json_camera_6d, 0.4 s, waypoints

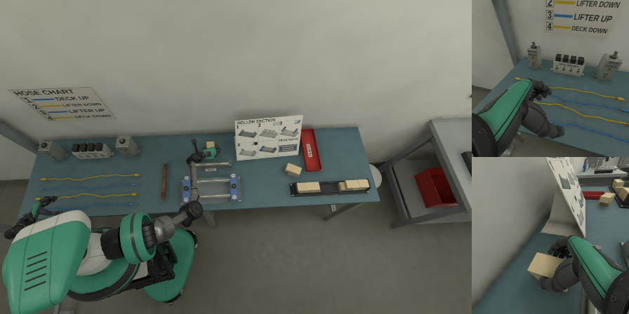R -168 -64 1617, -8 -27 96, 99 -10 5, 57, tips 15 13 125, 21 84 125, 4 86 125, -13 88 121, -27 90 109. L -971 263 1321, 51 3 86, 55 76 -35, 76, tips 15 -1 125, 21 -92 126, 4 -93 125, -12 -93 122, -28 -94 107. Base. Camera 1511, 1 -41 -91
{"right": {"position": [-0.168, -0.064, 1.617], "rotation": [-0.081, -0.957, -0.278, 0.994, -0.099, 0.054], "gripper": 0.057, "thumb": [0.015, 0.013, 0.125], "index": [0.021, 0.084, 0.125], "middle": [0.004, 0.086, 0.125], "ring": [-0.013, 0.088, 0.121], "little": [-0.027, 0.090, 0.109]}, "left": {"position": [-0.971, 0.263, 1.321], "rotation": [0.665, -0.646, -0.375, 0.546, 0.763, -0.346], "gripper": 0.076, "thumb": [0.015, -0.001, 0.125], "index": [0.021, -0.092, 0.126], "middle": [0.004, -0.093, 0.125], "ring": [-0.012, -0.093, 0.122], "little": [-0.028, -0.094, 0.107]}, "base": [0.000, 0.000, 0.000]}

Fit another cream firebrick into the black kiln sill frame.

{"right": {"position": [-0.168, -0.059, 1.628], "rotation": [-0.079, -0.957, -0.280, 0.994, -0.097, 0.052], "gripper": 0.065, "thumb": [0.015, 0.007, 0.124], "index": [0.021, 0.087, 0.125], "middle": [0.005, 0.088, 0.125], "ring": [-0.013, 0.088, 0.122], "little": [-0.027, 0.090, 0.109]}, "left": {"position": [-0.970, 0.263, 1.321], "rotation": [0.665, -0.645, -0.375, 0.545, 0.763, -0.346], "gripper": 0.076, "thumb": [0.015, -0.002, 0.125], "index": [0.021, -0.093, 0.126], "middle": [0.004, -0.093, 0.125], "ring": [-0.012, -0.093, 0.122], "little": [-0.028, -0.094, 0.108]}, "base": [0.000, 0.000, 0.000]}
